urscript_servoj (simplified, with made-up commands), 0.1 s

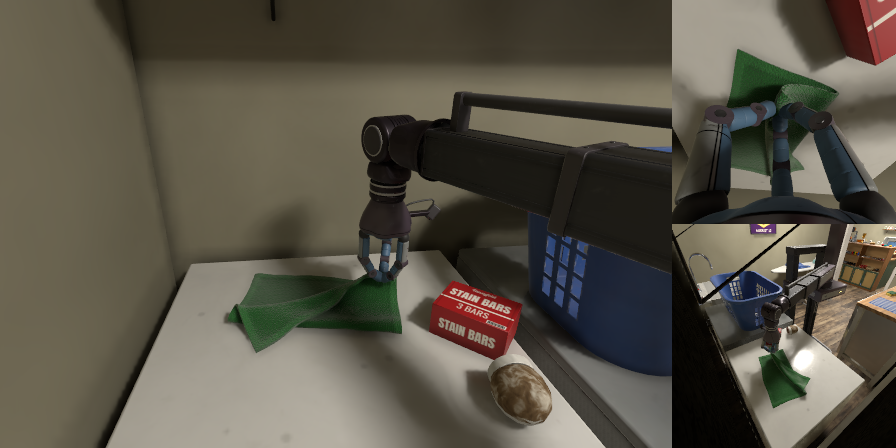R joints 66 162 162 0 -90 -135, 356 -700 921, 0 0 -100, 36 93 0, 3, tips 0 -19 143, 4 -2 145, -5 -3 145. Torso joints 687. Camera 518 -137 1270, -12 -91 -39, -99 13 1
servoj([1.1574, 0.162, 0.162, -0.0033, -1.5717, -2.3618])
rq_move(249)
set_thumb([0.000, -0.019, 0.143])
set_index([0.004, -0.002, 0.145])
set_middle([-0.005, -0.003, 0.145])
set_torso([0.687])

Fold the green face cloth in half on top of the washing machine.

servoj([1.1573, 0.162, 0.162, -0.0050, -1.5699, -2.3609])
rq_move(188)
set_thumb([0.000, 0.004, 0.130])
set_index([-0.033, -0.020, 0.107])
set_middle([0.032, -0.019, 0.107])
